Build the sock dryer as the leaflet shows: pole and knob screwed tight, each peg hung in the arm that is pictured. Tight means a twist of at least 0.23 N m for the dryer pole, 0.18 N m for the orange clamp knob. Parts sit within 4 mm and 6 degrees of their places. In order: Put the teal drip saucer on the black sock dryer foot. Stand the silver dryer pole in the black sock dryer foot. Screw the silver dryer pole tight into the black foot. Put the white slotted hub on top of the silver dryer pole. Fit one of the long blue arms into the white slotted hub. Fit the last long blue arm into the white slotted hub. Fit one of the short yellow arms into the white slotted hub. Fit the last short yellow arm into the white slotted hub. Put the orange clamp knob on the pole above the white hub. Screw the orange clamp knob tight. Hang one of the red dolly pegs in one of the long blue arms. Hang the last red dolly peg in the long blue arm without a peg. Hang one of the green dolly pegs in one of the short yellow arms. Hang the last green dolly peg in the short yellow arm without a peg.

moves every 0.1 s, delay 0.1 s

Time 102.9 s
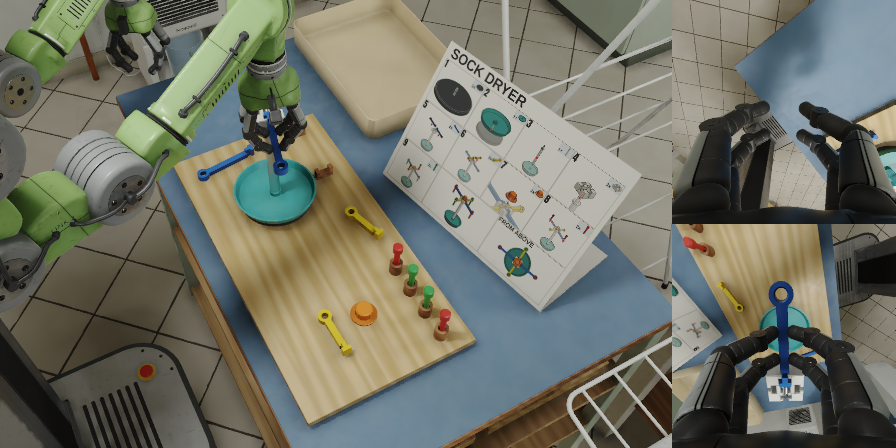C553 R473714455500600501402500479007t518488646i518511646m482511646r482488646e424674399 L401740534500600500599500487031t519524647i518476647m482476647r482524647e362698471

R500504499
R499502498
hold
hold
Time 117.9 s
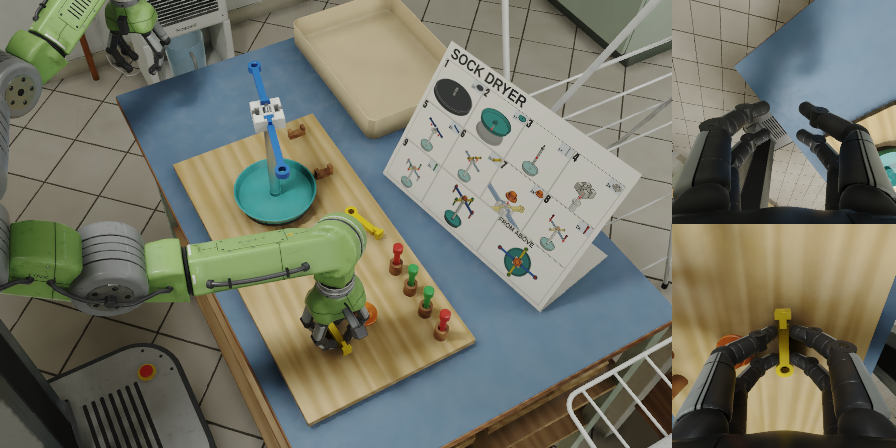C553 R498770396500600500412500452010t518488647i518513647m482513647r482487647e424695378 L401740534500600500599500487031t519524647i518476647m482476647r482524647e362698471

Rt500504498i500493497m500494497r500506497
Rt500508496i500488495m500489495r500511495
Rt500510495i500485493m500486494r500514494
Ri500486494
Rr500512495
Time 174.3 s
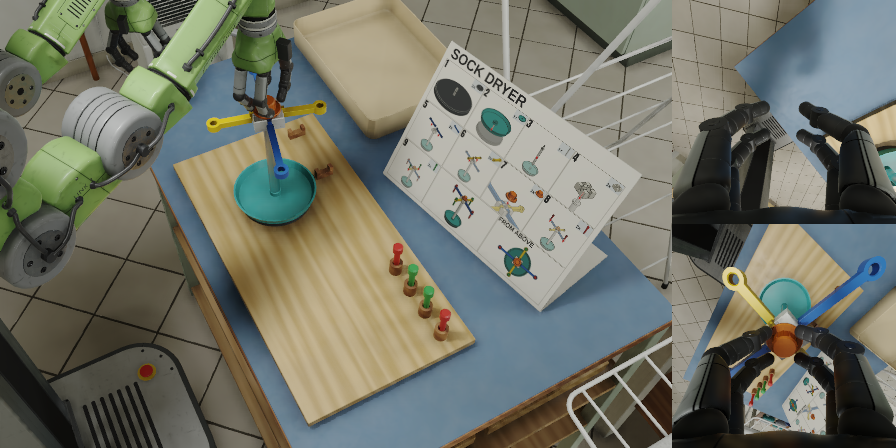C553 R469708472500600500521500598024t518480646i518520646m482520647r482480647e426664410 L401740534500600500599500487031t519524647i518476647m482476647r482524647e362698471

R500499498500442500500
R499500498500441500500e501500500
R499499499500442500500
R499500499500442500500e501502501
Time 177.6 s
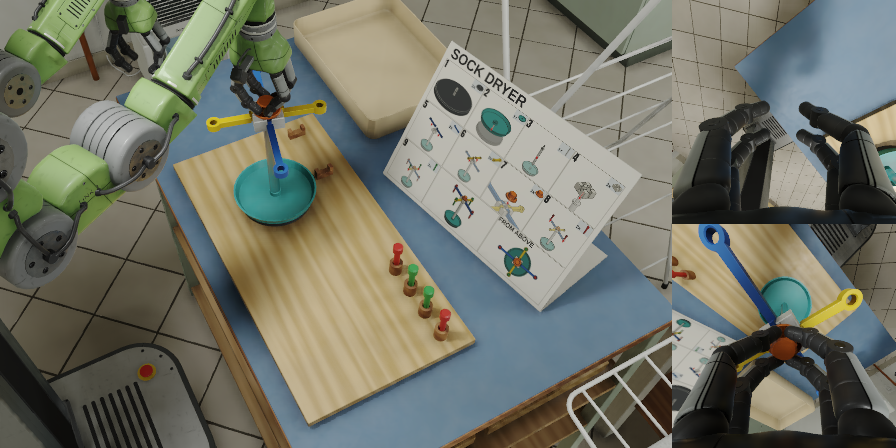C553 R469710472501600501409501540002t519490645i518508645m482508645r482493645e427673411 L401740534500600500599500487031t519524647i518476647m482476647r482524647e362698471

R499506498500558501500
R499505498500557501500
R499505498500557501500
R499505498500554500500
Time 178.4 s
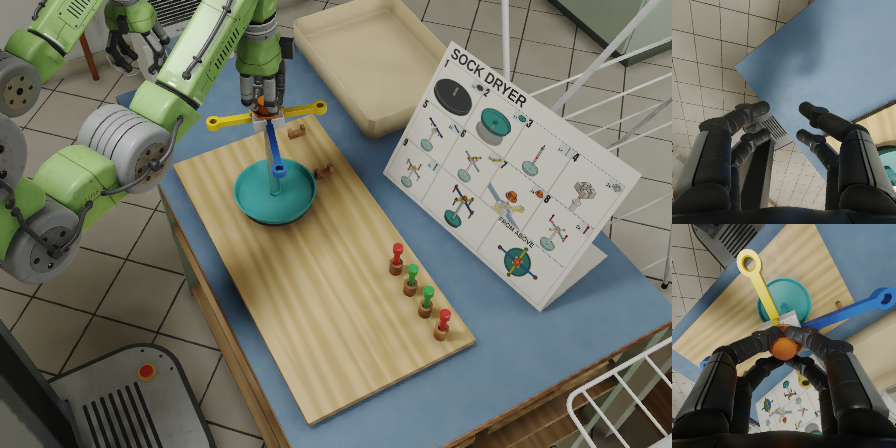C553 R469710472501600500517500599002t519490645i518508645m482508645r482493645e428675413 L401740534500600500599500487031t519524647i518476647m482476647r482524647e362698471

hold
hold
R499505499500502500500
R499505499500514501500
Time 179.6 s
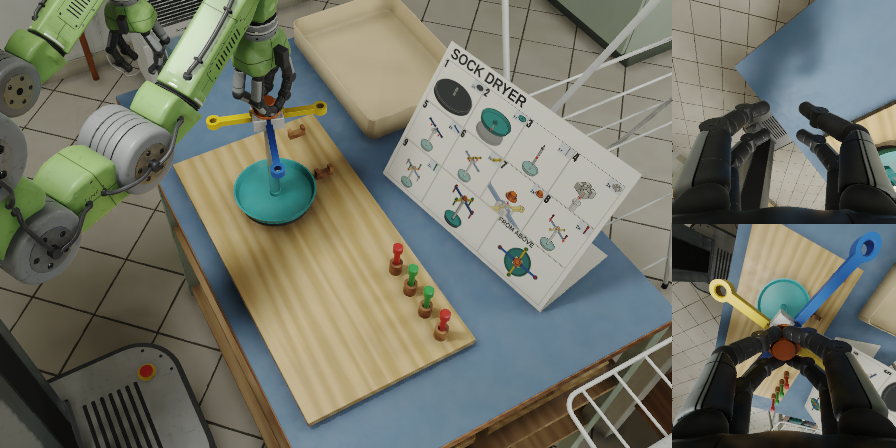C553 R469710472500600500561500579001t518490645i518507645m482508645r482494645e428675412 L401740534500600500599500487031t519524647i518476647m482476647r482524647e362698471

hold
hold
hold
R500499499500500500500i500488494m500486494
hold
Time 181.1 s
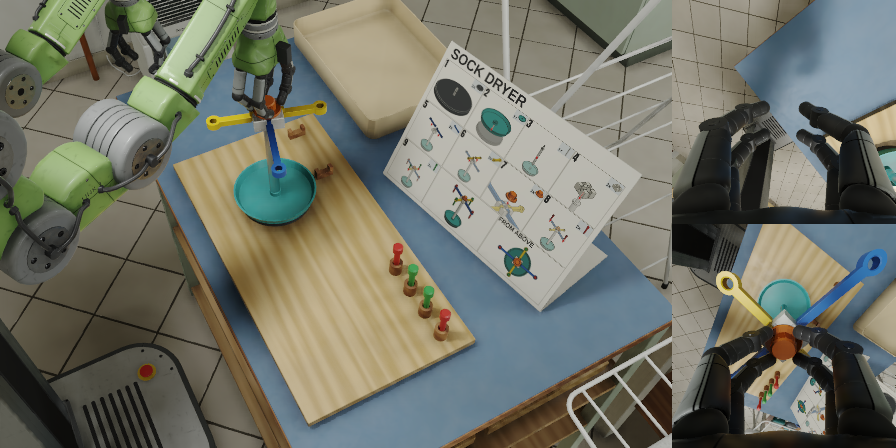C553 R469707472499600500549500587029t518477647i518522647m482522647r482478647e428671412 L401740534500600500599500487031t519524647i518476647m482476647r482524647e362698471

R499477498t500501500i500501500m500501500r500499500
R499486498i500498500m500498500r500503500
hold
Ri500498500m500498500
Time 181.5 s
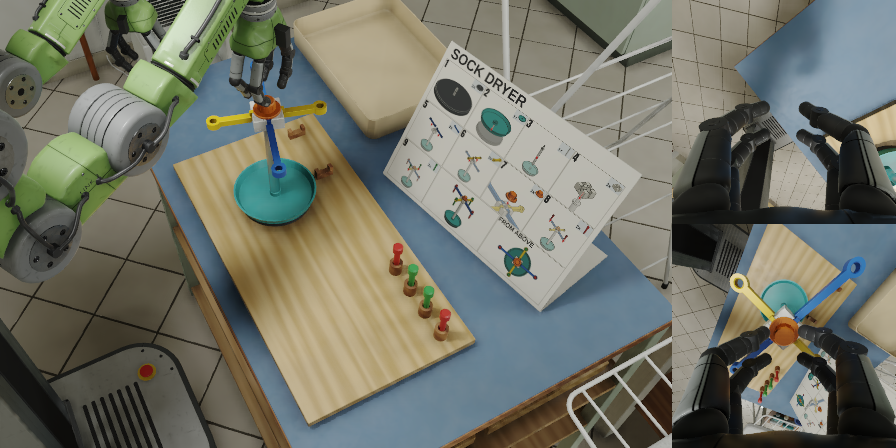C553 R469701472499600501549500587030t518478647i518523647m482523647r482477647e428666412 L401740534500600500599500487031t519524647i518476647m482476647r482524647e362698471

hold
R501500497
R508499489500502499500
R517499479500504499500
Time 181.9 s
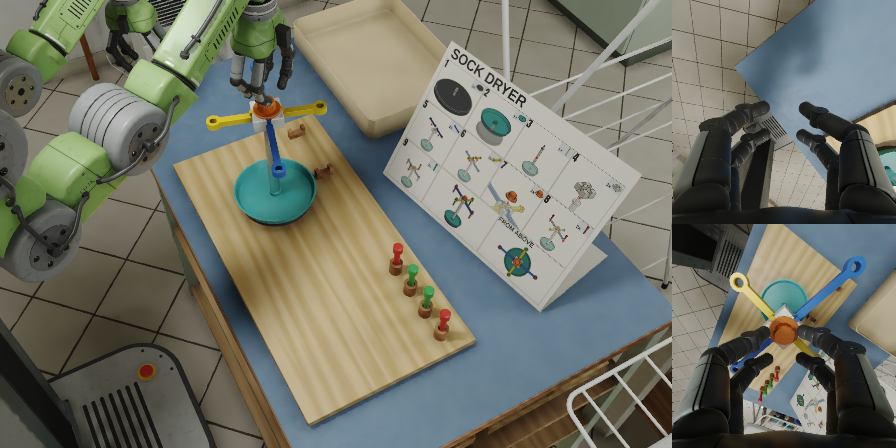C553 R469701471499600500549500587028t518478647i518522647m482522647r482479647e428666412 L401740534500600500599500487031t519524647i518476647m482476647r482524647e362698471

R529504466500506500500
R539510457500507500500
R543518453500507500500
R542524453499507500500
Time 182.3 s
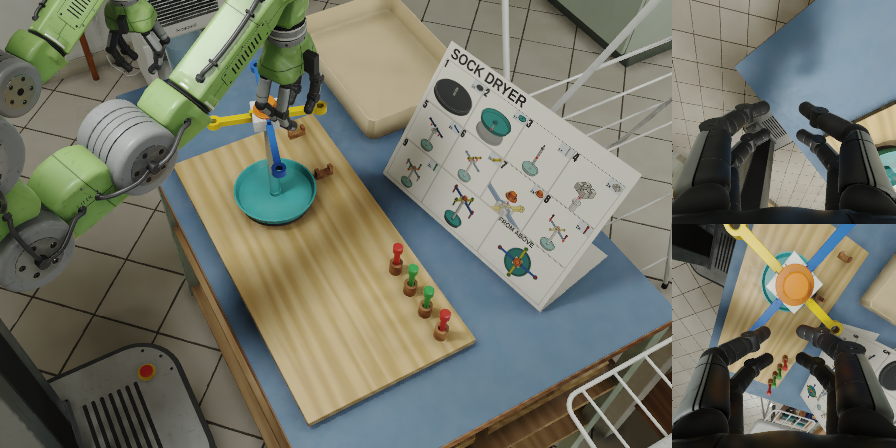C553 R482704457500600501557500582028t518478647i518522647m482522647r482479647e432668406 L401740534500600500599500487031t519524647i518476647m482476647r482524647e362698471

R540529454499508500500
R540531454499511499500
R539532455500513499500
R539531455500515499500
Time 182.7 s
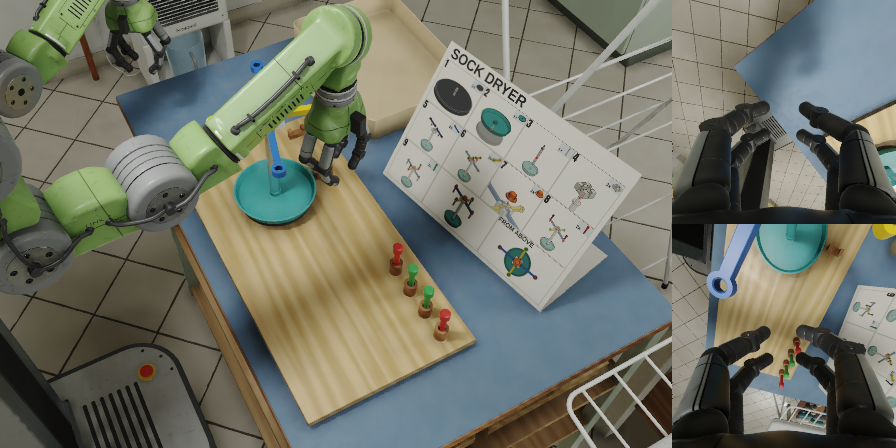C553 R502718436499600500569501572028t518478647i518522647m482522647r482479647e440679397 L401740534500600500599500487031t519524647i518476647m482476647r482524647e362698471

R540530455500518499500
R540529454499519499500
R541528454500519499500
R542526455500519499500
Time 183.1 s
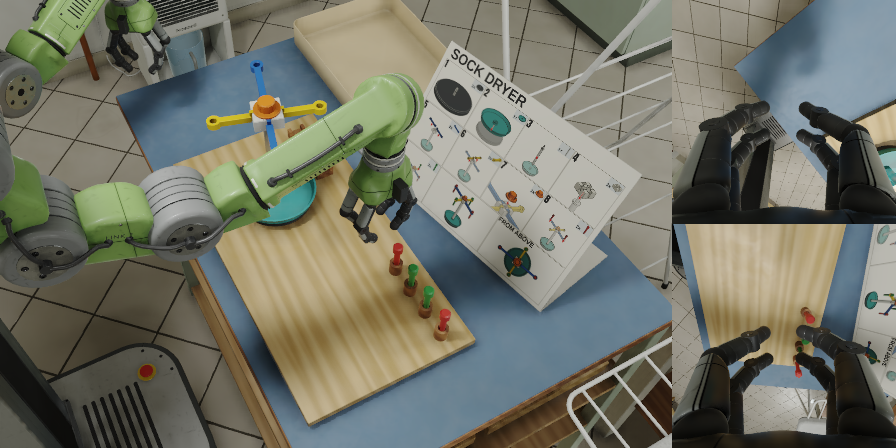C553 R519730417499600500585501552028t518478647i518522647m482522647r482479647e449685391 L401740534500600500599500487031t519524647i518476647m482476647r482524647e362698471

R542524455500518498500
R542524455500517498500
R540524458500515498500
R537525463500512498500
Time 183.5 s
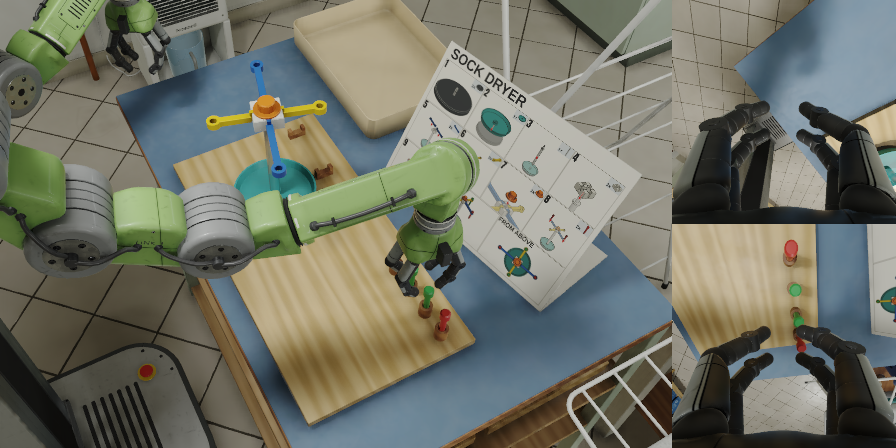C553 R534740401499600500595501532028t518478647i518522647m482522647r482479647e458685386 L401740534500600500599500487031t519524647i518476647m482476647r482524647e362698471

R525523475500508498500
R514519486
R505511495500502499500
hold
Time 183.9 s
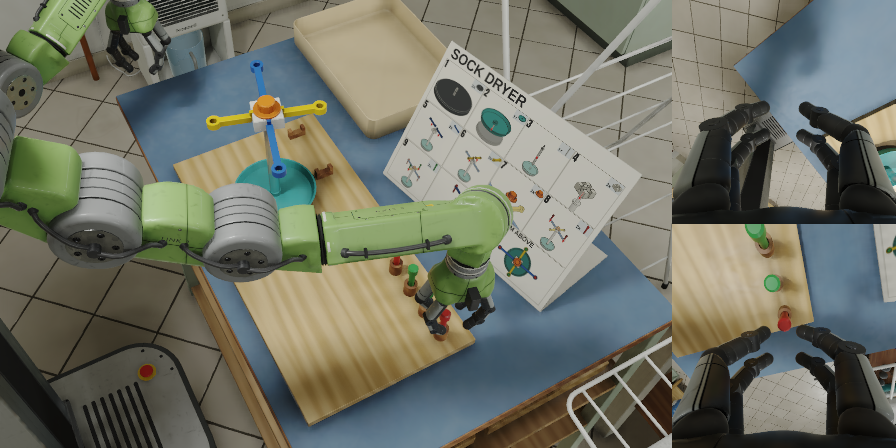C553 R544749391499600500597501522028t518478647i518522647m482522647r482479647e467679381 L401740534500600500599500487031t519524647i518476647m482476647r482524647e362698471

hold
hold
hold
hold
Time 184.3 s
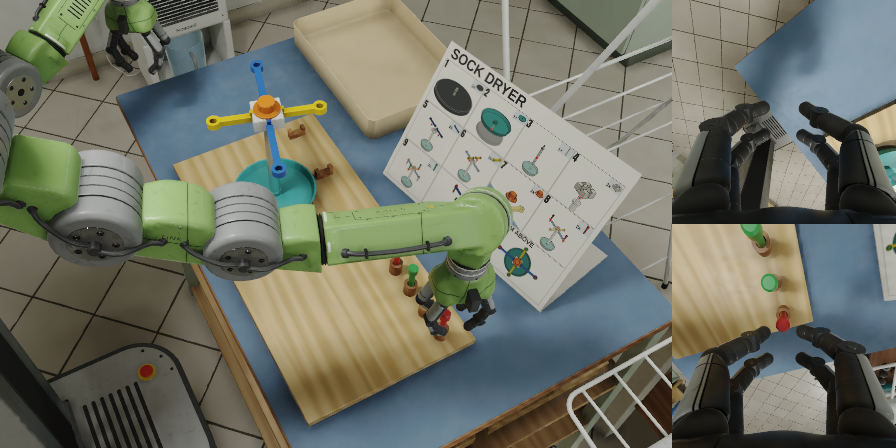C553 R544749391500600500598500522028t518478647i518522647m482522647r482479647e468679381 L401740534500600500599500487031t519524647i518476647m482476647r482524647e362698471

R499499501
R498499502
hold
hold
hold
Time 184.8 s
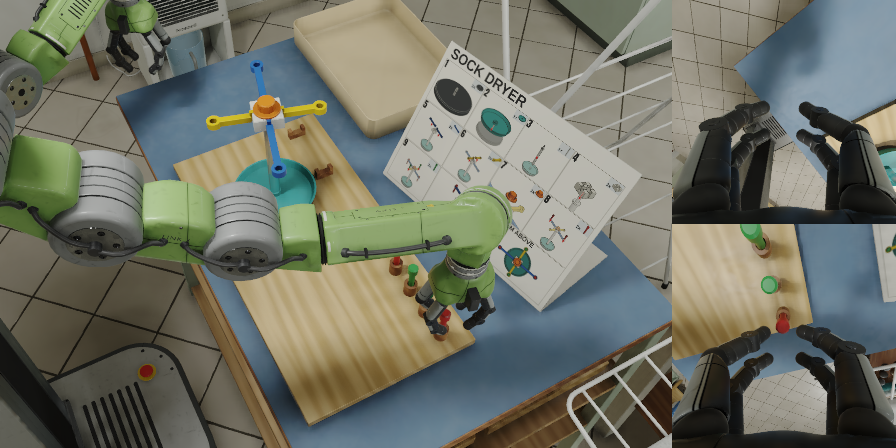C553 R544750392500600500598500522028t518478647i518522647m482522647r482479647e468679381 L401740534500600500599500487031t519524647i518476647m482476647r482524647e362698471

hold
R498503499 L499498499
R498508499
R498511499 L499499500
R499510500
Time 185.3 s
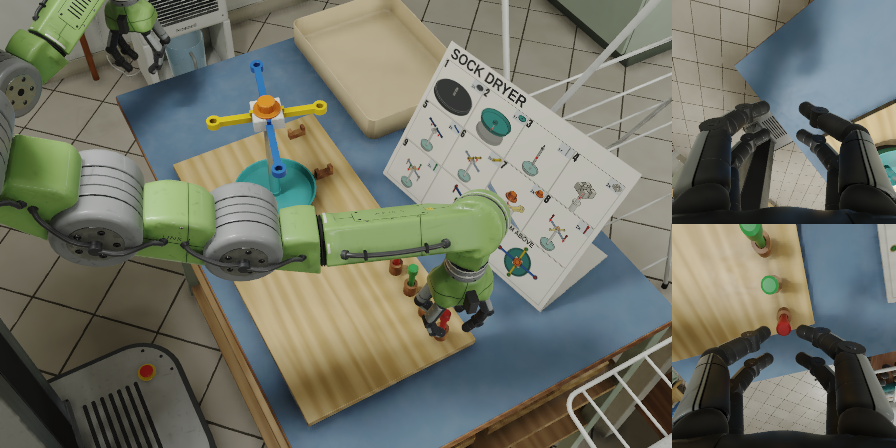C553 R544752392499600500598501522028t518478647i518522647m482522647r482479647e468679381 L401740534500600500599500487031t519524647i518476647m482476647r482524647e362698471

R498506500
hold
hold
hold
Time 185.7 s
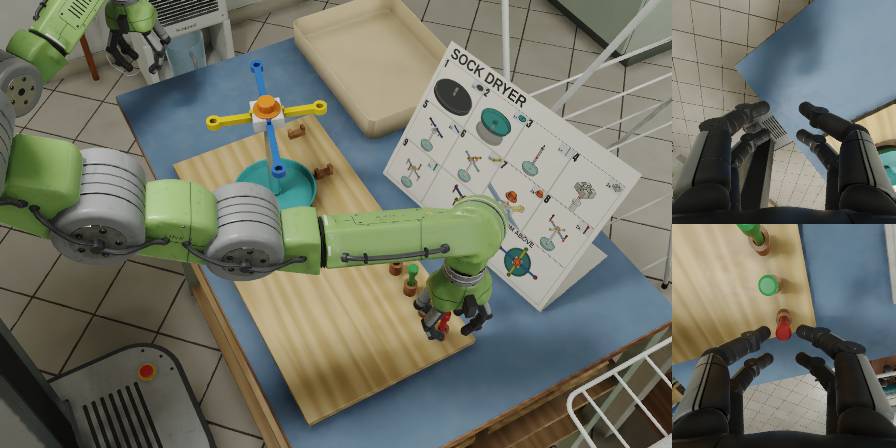C553 R544754392499600500598501522028t518478647i518522647m482522647r482479647e468679381 L401740534500600500599500487031t519524647i518476647m482476647r482524647e362698471

hold
hold
R499500499
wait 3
Rt500505500i500494500m500494500r500506500
hold
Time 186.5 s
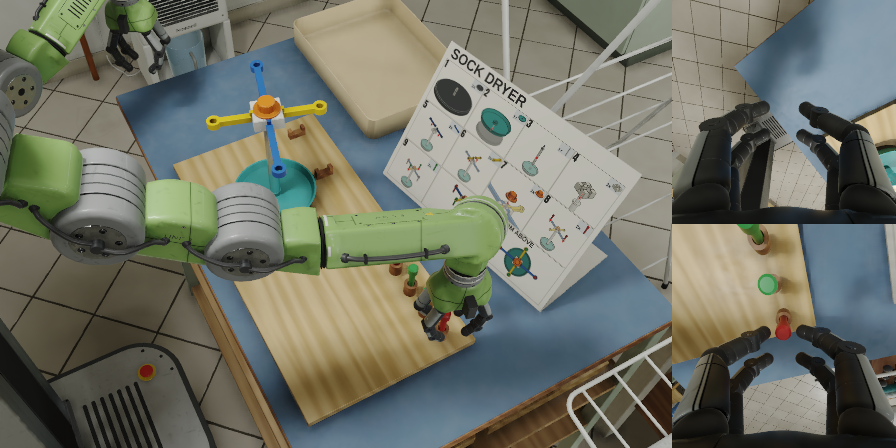C553 R544755392500600500598500522028t518478647i518522647m482522647r482479647e468679381 L401740534500600500599500487031t519524647i518476647m482476647r482524647e362698471

Rt500505500i500494500m500494500r500506500
Rt500505500i500494500m500494500r500506500
Rt500503500i500498499m500498499r500502499
Rt500504498i500493497m500494497r500506497
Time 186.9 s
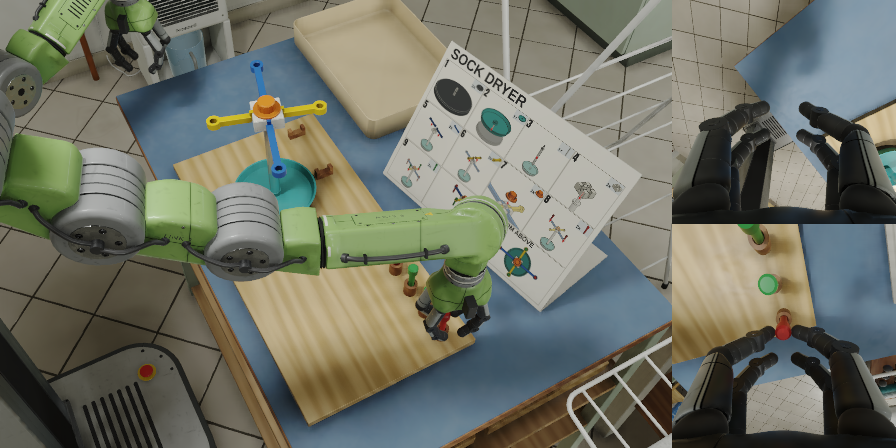C553 R544755392500600500598500522016t518484647i518516647m482515647r482485647e468679381 L401740534500600500599500487031t519524647i518476647m482476647r482524647e362698471

Rt500507497i500488495m500490496r500510496
Rt500509496i500486494m500488495r500512495
hold
Rt500510496i500486494r500507497
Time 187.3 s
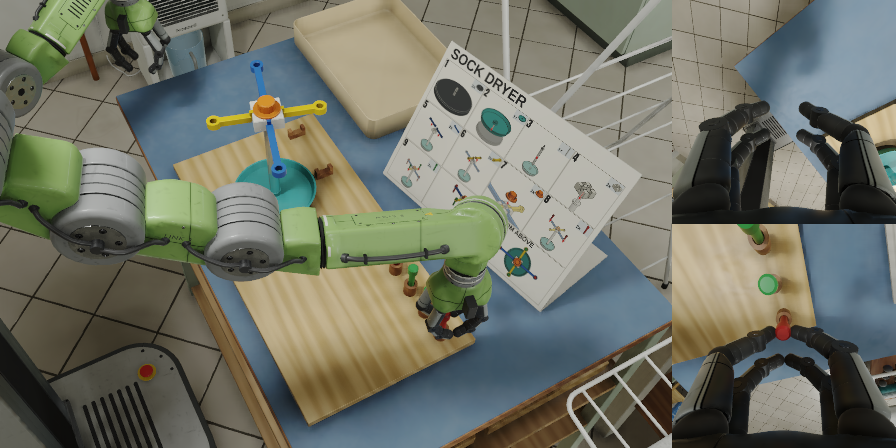C553 R544755392500600500598500522013t518485646i518514646m482507644r482494644e468679381 L401740534500600500599500487031t519524647i518476647m482476647r482524647e362698471

Ri500486495m500494498
hold
hold
R498486500
R498472500500499500500
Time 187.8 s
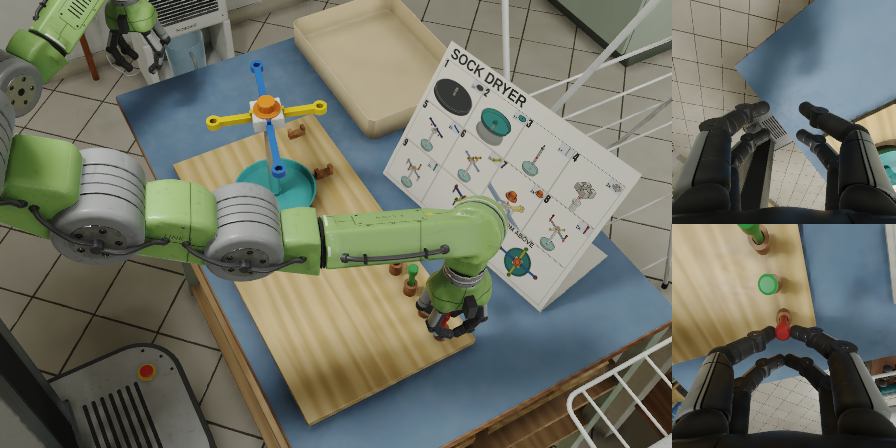C553 R544754392499600500598501522013t518485646i518514646m482506644r482494644e468680381 L401740534500600500599500487031t519524647i518476647m482476647r482524647e362698471

R498460502
R495456506500498500500
R488453518500495500500
R481456531500492501500
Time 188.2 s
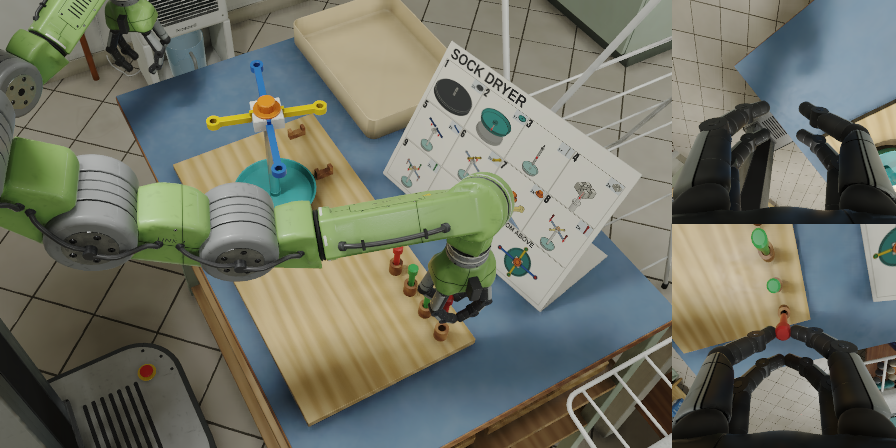C553 R543738393501600500597499524013t518485646i518514646m482506644r482494644e465679382 L401740534500600500599500487031t519524647i518476647m482476647r482524647e362698471

R477461543500490501500
R476467550500488501500
R477470554500486501500
R479470555500486501500
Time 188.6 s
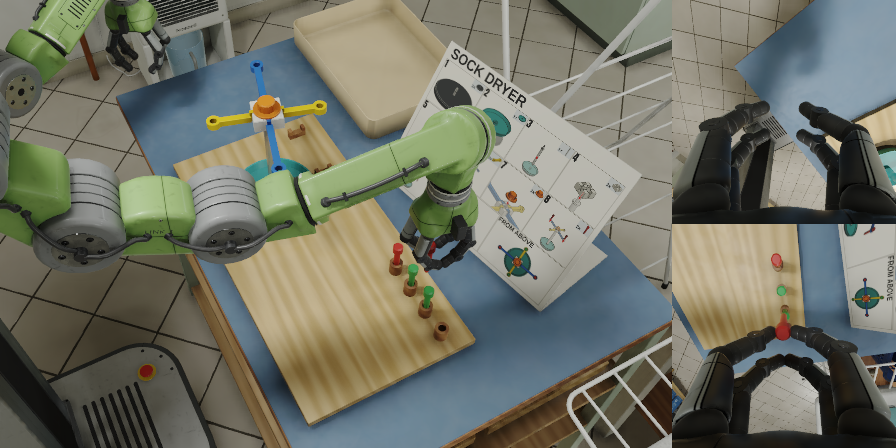C553 R535725409501600500593499536013t518485646i518514646m482506644r482494644e462678389 L401740534500600500599500487031t519524647i518476647m482476647r482524647e362698471

R481469555500487501500
R483467555500487500500
R482466553500487500500
R479468552500488500500
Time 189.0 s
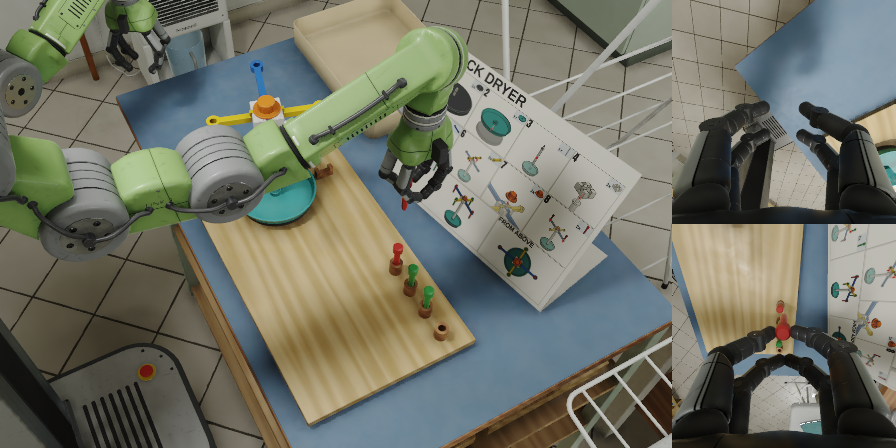C553 R527710434501600500583500556013t518485646i518514646m482506644r482494644e460668403 L401740534500600500599500487031t519524647i518476647m482476647r482524647e362698471

R475469551500489500500e494471527
R471472551500490500500e490470526
R466475548501490500500e486474524
R461479547501491501500e483479523
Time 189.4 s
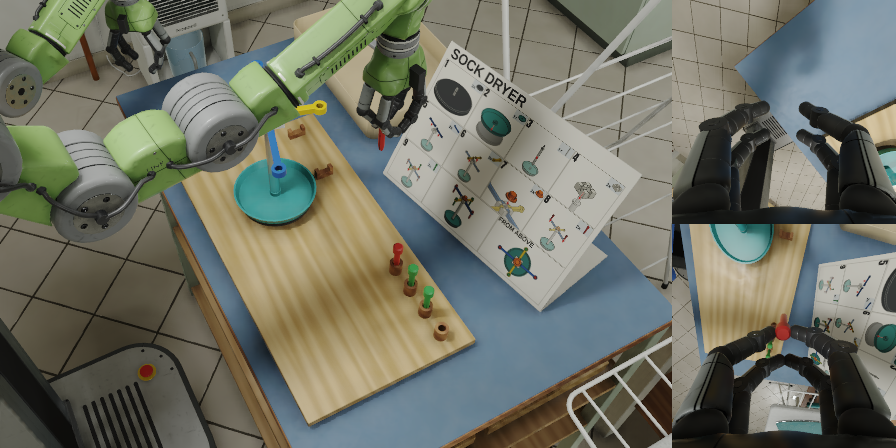C553 R518700454501600499575500567013t518485646i518514646m482506644r482494644e457659411 L401740534500600500599500487031t519524647i518476647m482476647r482524647e362698471

R457482545501492501500e481482522
R455485543500493500500e479484521
R452489541500493500500e478489520
R451491539500493500500e478494520
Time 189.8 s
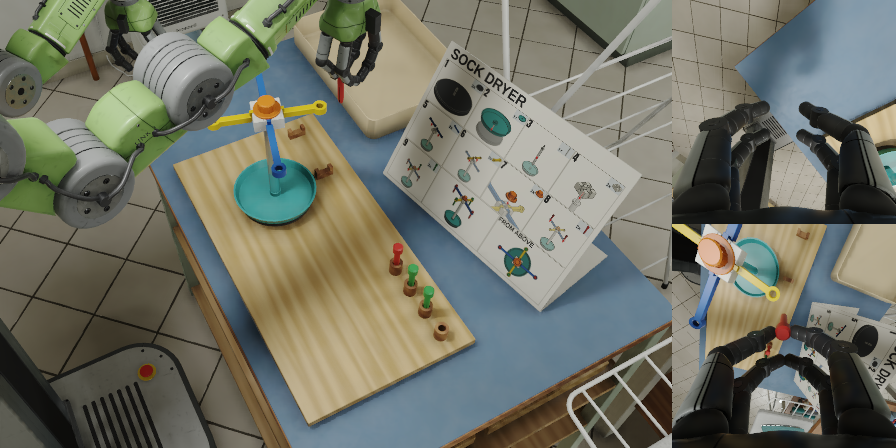C553 R501692473500600500566500575013t518485646i518514646m482506644r482494644e449652421 L401740534500600500599500487031t519524647i518476647m482476647r482524647e362698471

R449494538501494500500e478498520
R449497537501494501500e478499520
R450501534500494501500e479501519
R455505530500495500500e481503517
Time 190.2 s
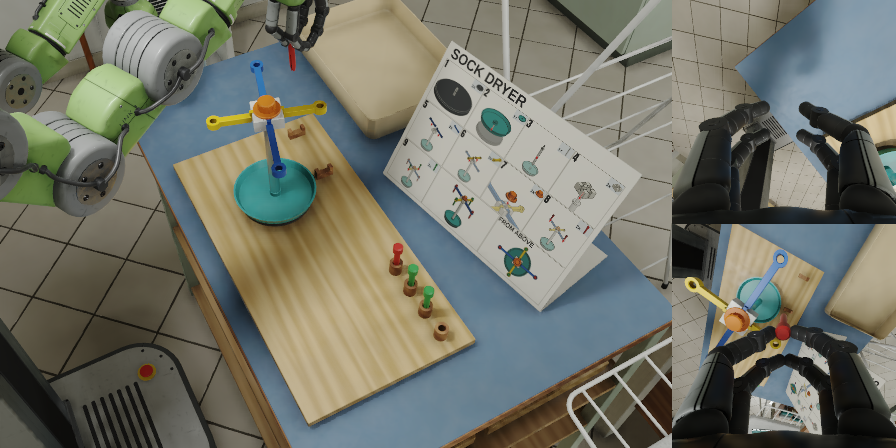C553 R481690490501600500559500581013t518485646i518514646m482506644r482494644e439650429 L401740534500600500599500487031t519524647i518476647m482476647r482524647e362698471

R467509522501497500500
R480511512
R491508503
hold
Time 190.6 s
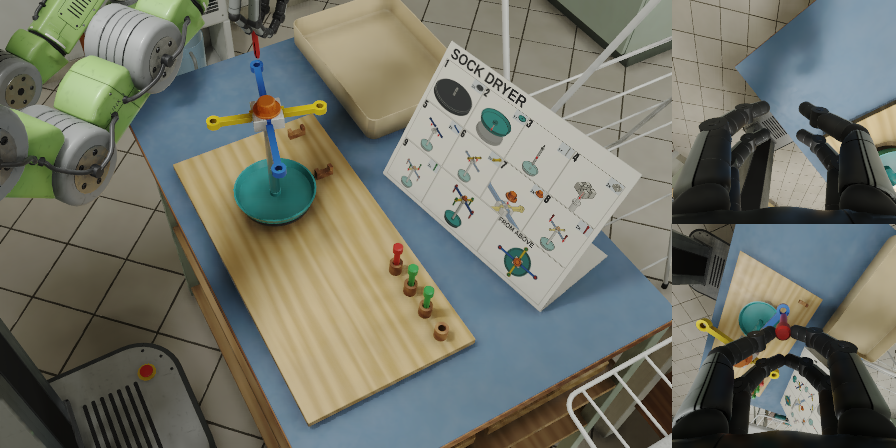C553 R466693501501600500555500584013t518485646i518514646m482506644r482494644e432652434 L401740534500600500599500487031t519524647i518476647m482476647r482524647e362698471

hold
hold
hold
hold
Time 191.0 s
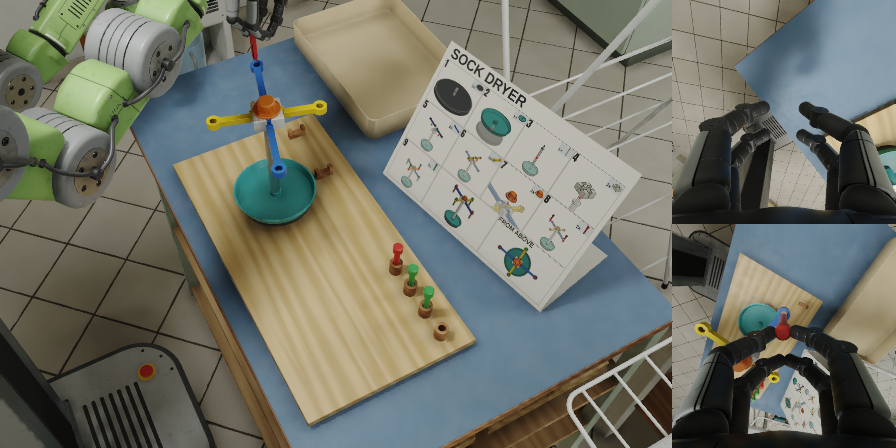C553 R466694501500600500555500584013t518485646i518514646m482506644r482494644e432653434 L401740534500600500599500487031t519524647i518476647m482476647r482524647e362698471

hold
R500499497500499500500
hold
hold
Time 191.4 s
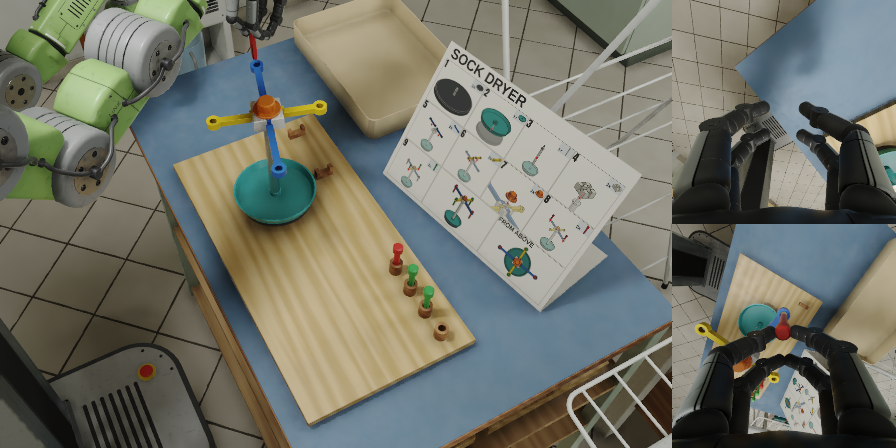C553 R466694501500600500554500584013t518485646i518514646m482506644r482494644e432653434 L401740534500600500599500487031t519524647i518476647m482476647r482524647e362698471

hold
hold
R499502499499500499500
R500506499497500499500
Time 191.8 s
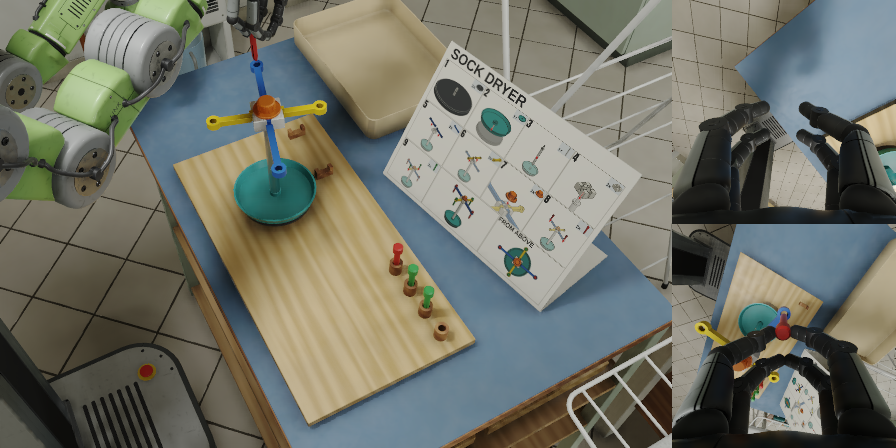C553 R466694501500600500554500584013t518485646i518514646m482506644r482494644e432653434 L401740534500600500599500487031t519524647i518476647m482476647r482524647e362698471

R500510499
R500513499
R500516498
R500519497
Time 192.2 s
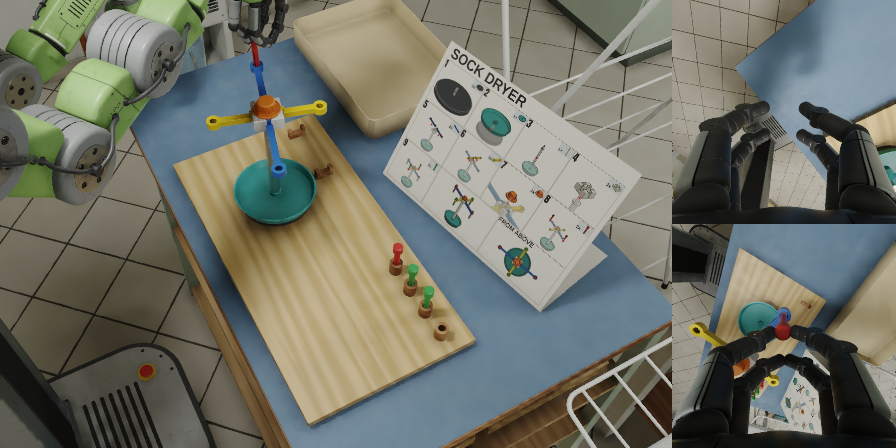C553 R466699501501600497554502584013t518485646i518514646m482506644r482494644e432655435 L401740534500600500599500487031t519524647i518476647m482476647r482524647e362698471

R500521498
R499521498
R499520498501500499500
R499517498
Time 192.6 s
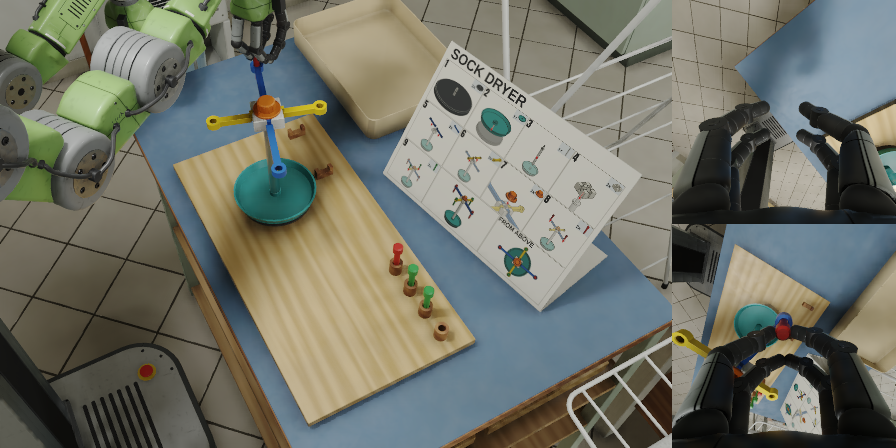C553 R466709501501600497554501584013t518485646i518514646m482506644r482494644e432662434 L401740534500600500599500487031t519524647i518476647m482476647r482524647e362698471

R499511498
hold
R500500498500500500500
hold
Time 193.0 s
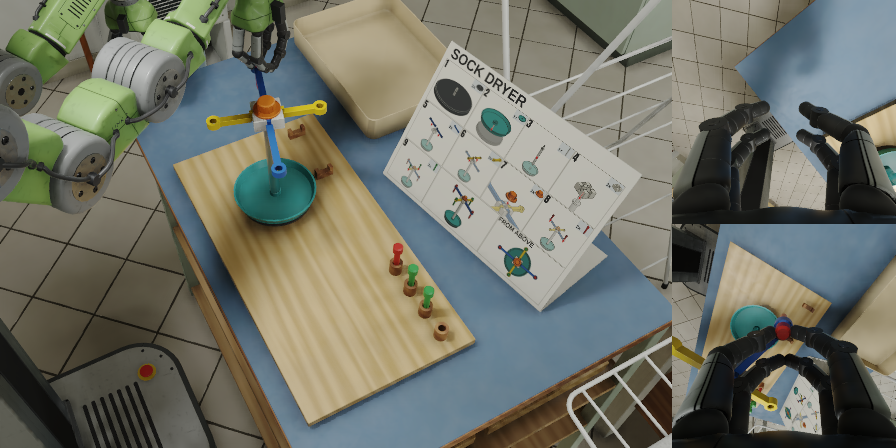C553 R466712501502600498554501584013t518485646i518514646m482506644r482494644e431665434 L401740534500600500599500487031t519524647i518476647m482476647r482524647e362698471

hold
Rt500507497i500490496m500495498r500505498
R499499499500501500500t500503499i500497499m500498499r500502499
Rt500499500i500501500m500501500r500499500
R499497498500500500500t500499500i500501500r500499500
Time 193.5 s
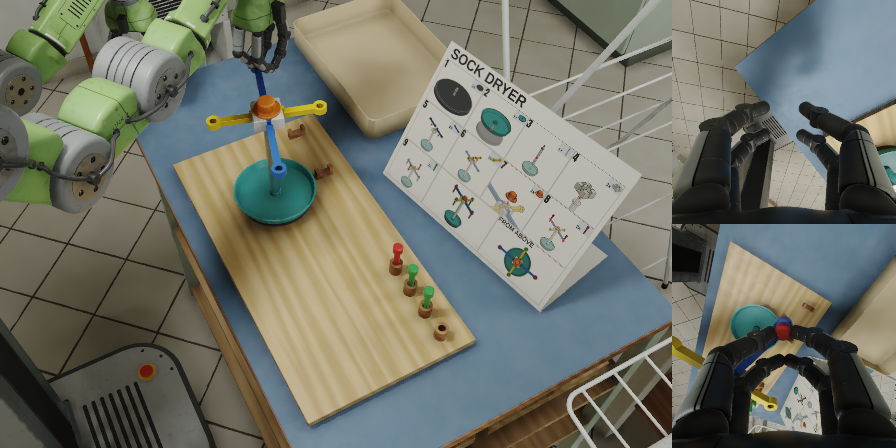C553 R466712501502600497555501584014t518485646i518515647m482507644r482494644e431664434 L401740534500600500599500487031t519524647i518476647m482476647r482524647e362698471

R499487498t500498500i500501500m500502500r500498500
R500478497t500498500i500502500m500503500r500498500
R506476493500499499500t500494500i500506500m500508501r500492501
R513481485500498498500t500495500i500505500m500510502r500489502
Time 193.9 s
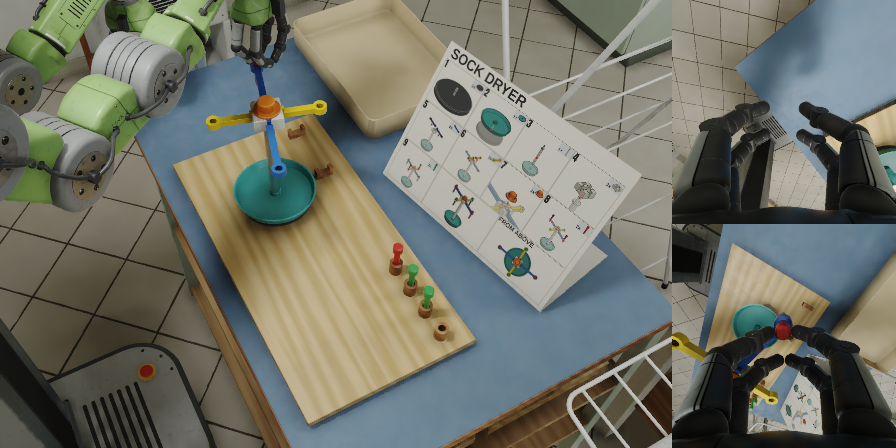C553 R466708501502600498555501584018t518482646i518516647m482509644r482492644e432662434 L401740534500600500599500487031t519524647i518476647m482476647r482524647e362698471

R525487473500496497500t500498500m500510502r500490502
R535494462499495496500r500493501
R541500456499494494500m500504501r500496501e510505474
R543505454499494494500
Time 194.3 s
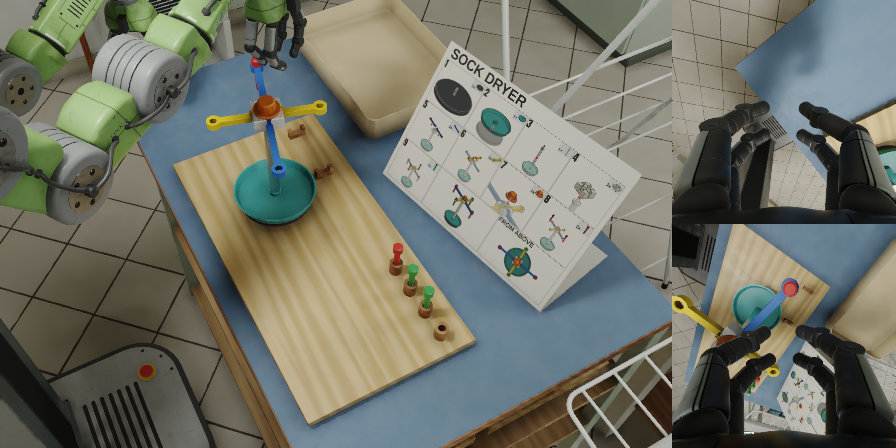C553 R476702491506600498550499586027t518479646i518521647m482519646r482481646e434661428 L401740534500600500599500487031t519524647i518476647m482476647r482524647e362698471

R542510453499494493500
R541514454499494493500m500501500r500499500
R539518455498494492500
R538523455498494492500
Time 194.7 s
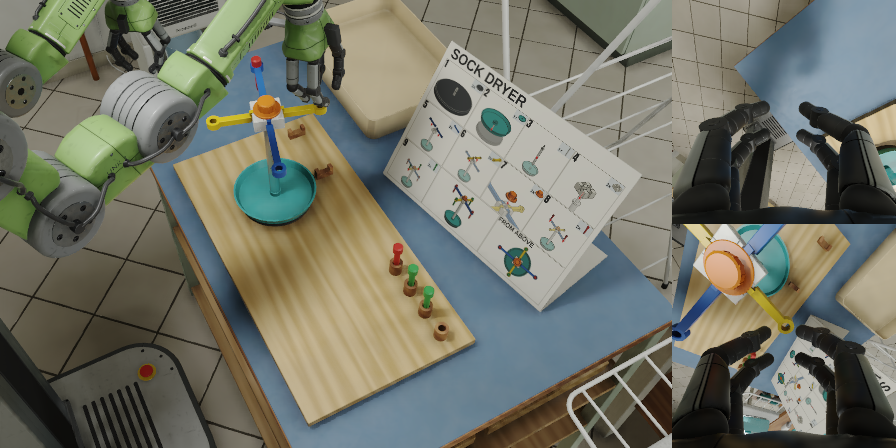C553 R494706473515599498542495591026t518479647i518521647m482521647r482479647e437667417 L401740534500600500599500487031t519524647i518476647m482476647r482524647e362698471

R535529456498494491500
R532533457498494490500
R529537458498493490500e493527474
R527540459497492490500
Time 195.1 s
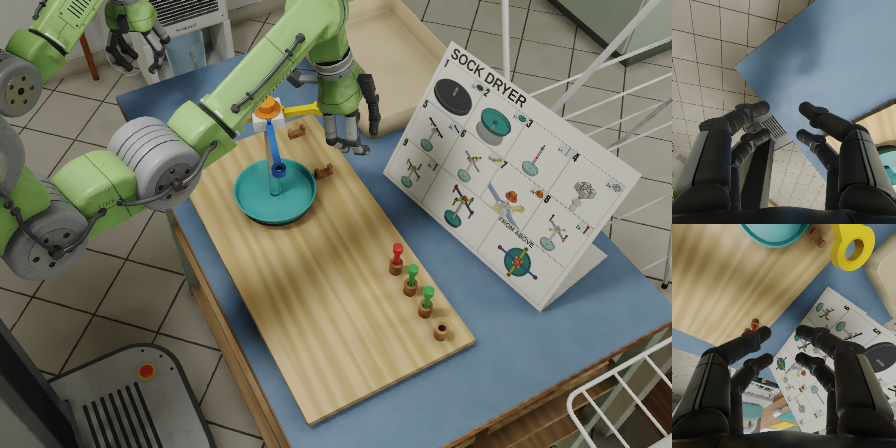C553 R509717455527596498533493594026t518479647i518521647m482521647r482479646e437678406 L401740534500600500599500487031t519524647i518476647m482476647r482524647e362698471

R527540460496490490500
R527540461495488490500
R526538464495487491500
R523534469494487493500
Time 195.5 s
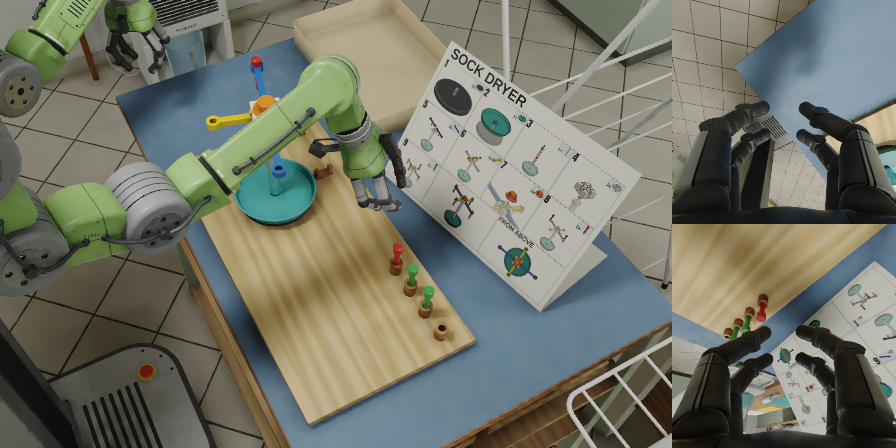C553 R521734438540592497518495598026t518479647i518521647m482521647r482479646e434689396 L401740534500600500599500487031t519524647i518476647m482476647r482524647e362698471

R515528479496491495500
R507522489498495497500
R501512497
hold
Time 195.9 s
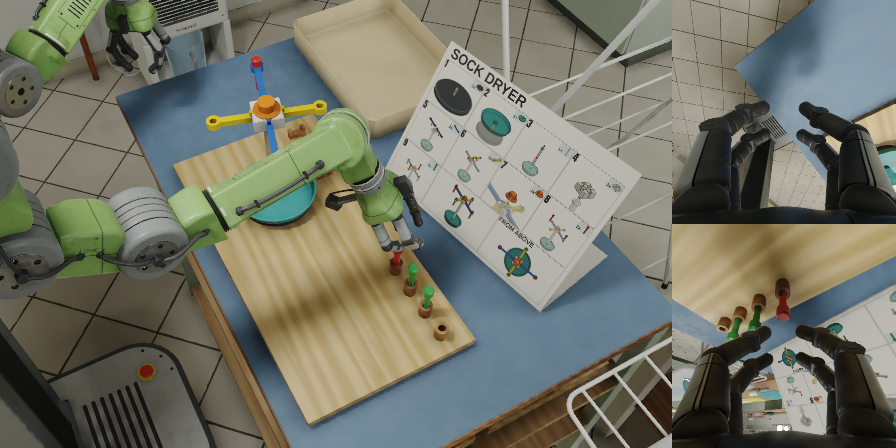C553 R529746429546589498505500600026t518479647i518521647m482521647r482479646e433694391 L401740534500600500599500487031t519524647i518476647m482476647r482524647e362698471

R499500500
hold
hold
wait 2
R500500500
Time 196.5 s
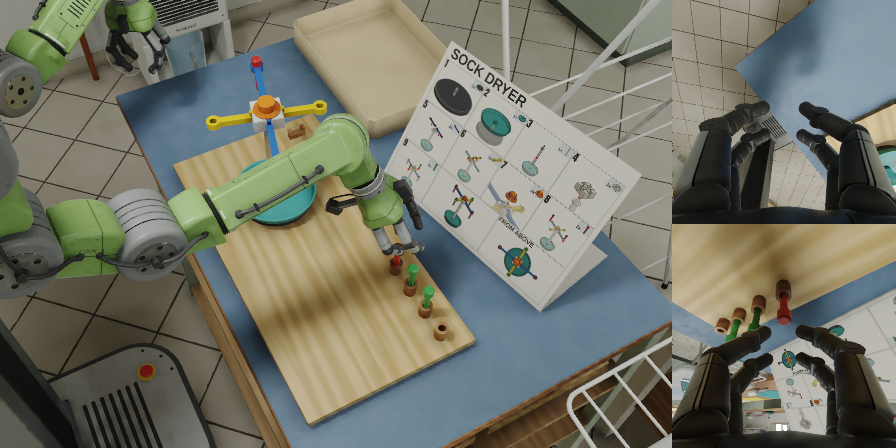C553 R529747429547588498505500600026t518479647i518521647m482521647r482479646e433694391 L401740534500600500599500487031t519524647i518476647m482476647r482524647e362698471

hold
hold
hold
R498504499500499499500
R497510499
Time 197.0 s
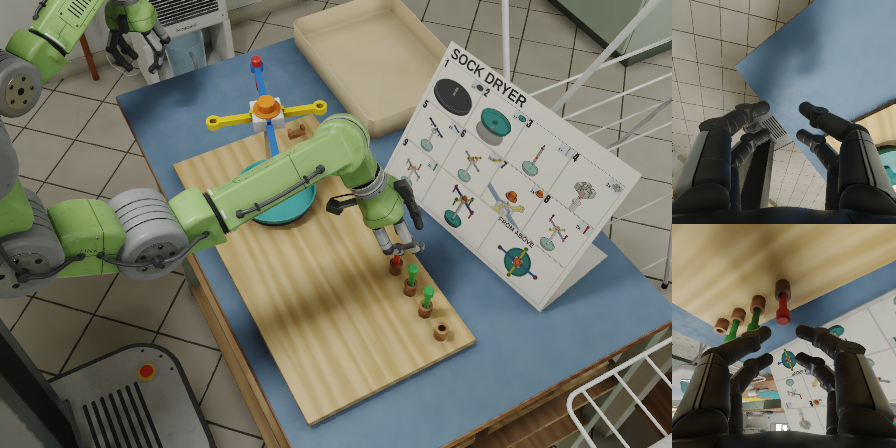C553 R529747429547588498505500600026t518479647i518521647m482521647r482479646e433694391 L401740534500600500599500487031t519524647i518476647m482476647r482524647e362698471

R498513499
R499511499
hold
hold
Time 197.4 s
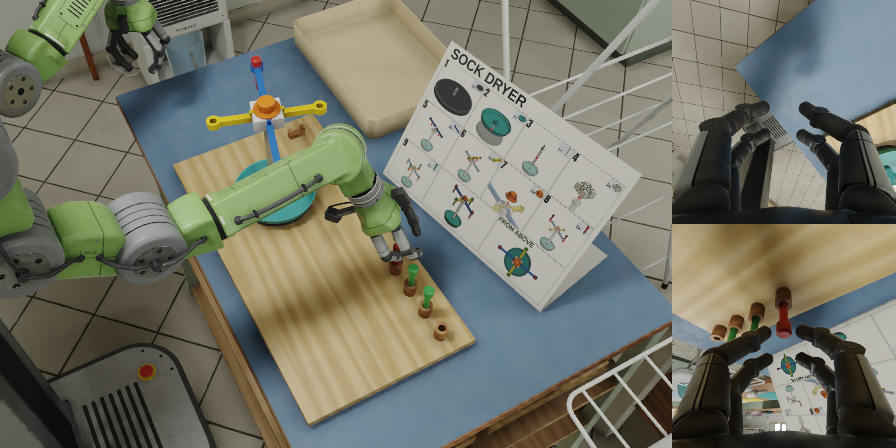C553 R528753429547588498504500600026t518479647i518521647m482521647r482479646e432696391 L401740534500600500599500487031t519524647i518476647m482476647r482524647e362698471

R500499500
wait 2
Rt500503500i500497500m500497500r500503500
Rt500505500i500494500m500495500r500505500
Rm500495500
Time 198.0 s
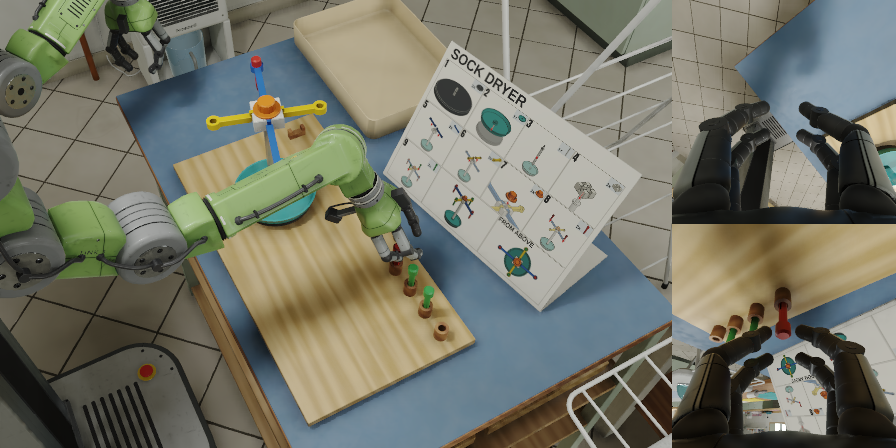C553 R529753429547588498504500600024t518480646i518520647m482520647r482480646e432696391 L401740534500600500599500487031t519524647i518476647m482476647r482524647e362698471

Rt500505500i500494500m500495500r500505500
Rt500505500i500495500m500495500r500505500
Rt500501500i500498499m500498500r500502500
R499500499t500503498i500493497m500496498r500504498
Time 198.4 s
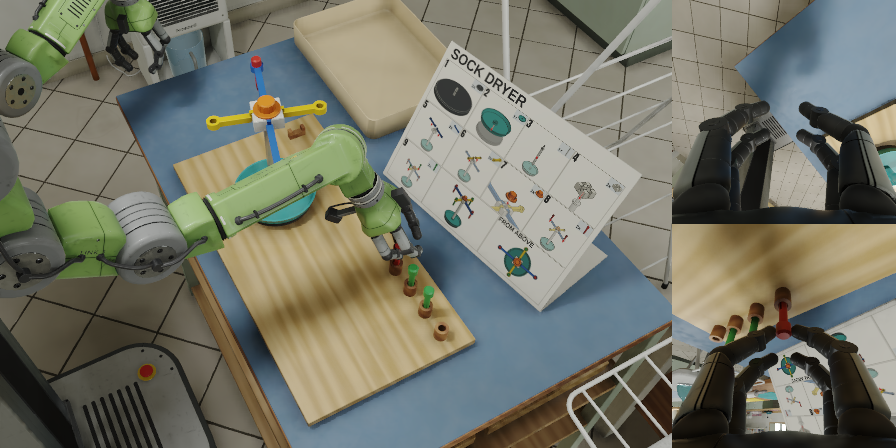C553 R529753429547588498504500600015t518485647i518516648m482514647r482486647e432696391 L401740534500600500599500487031t519524647i518476647m482476647r482524647e362698471

Rt500506497i500488495m500492496r500508496
Rt500510496i500486494m500489495r500511495
R499499499r500508497
Rr500505498
